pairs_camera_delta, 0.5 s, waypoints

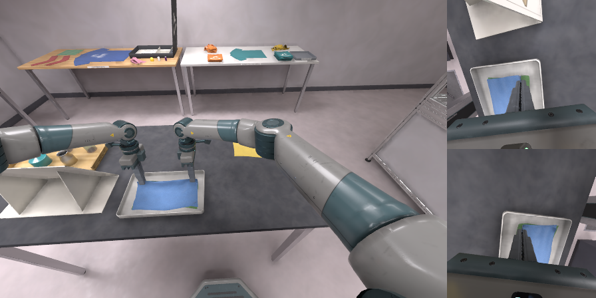R -146 140 773, 1 85 52, 6 52 -85, 2. L -377 150 763, 1 85 52, -5 -52 85, 2. Base. Camera 685, 0 -70 -72

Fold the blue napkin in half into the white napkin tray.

R: position x=+0 y=+1 z=+3 rotation rx=-0.4 ry=+0.0 rz=-0.1 grip=+2 | L: position x=-1 y=+1 z=+3 rotation rx=-0.4 ry=+0.1 rz=+0.0 grip=+1
